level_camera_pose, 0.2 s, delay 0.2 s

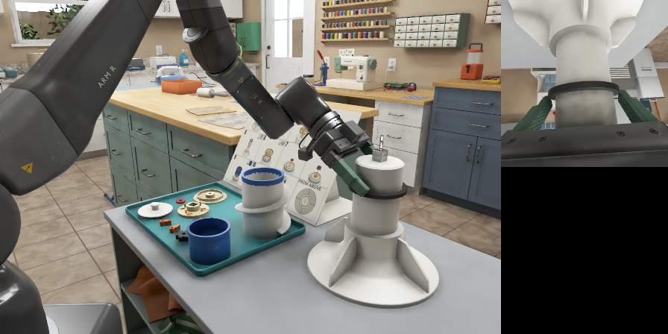R 229 250 670, 58 60 -55, 68 0 73, 105. Base. Camera 437, -1 31 95, 100 2 0
R557563418558560445568500573105 B500500500

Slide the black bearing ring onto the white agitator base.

R557578418558560446568500573101
